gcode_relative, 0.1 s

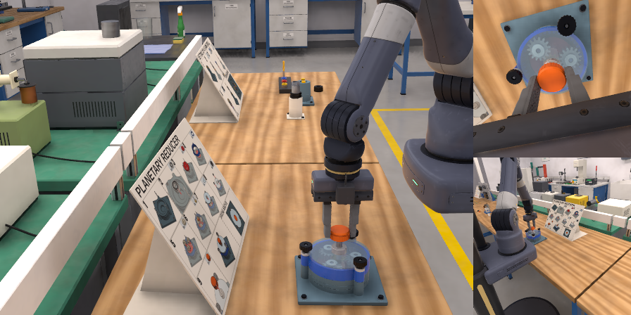R 369 269 118, 0 0 -100, -100 -4 0, 38. Base. Camera 526 1256 655, 4 -93 -36, -100 -3 -3

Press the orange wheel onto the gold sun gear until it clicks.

G91 G1 X0.0 Y-0.2 Z-2.7 A0.0 B0.0 C0.0 S27.6
